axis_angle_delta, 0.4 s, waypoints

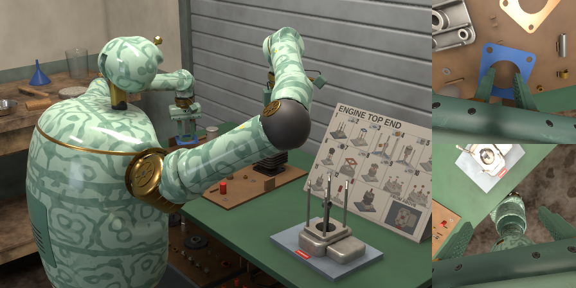R 400 -230 346, 0 0 -100, -44 -90 0, 110. L 512 499 80, 1 -1 -100, -94 33 -1, 31. Base. Camera -347 -1226 833, 46 80 -38, 86 -50 -3

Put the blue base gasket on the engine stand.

right position: 0.0 0.0 0.0
left position: -0.8 -11.7 4.7; rotation: -0.03 0.01 -1.00 10.1; gripper: 3.3
base: 0.0 0.0 0.0
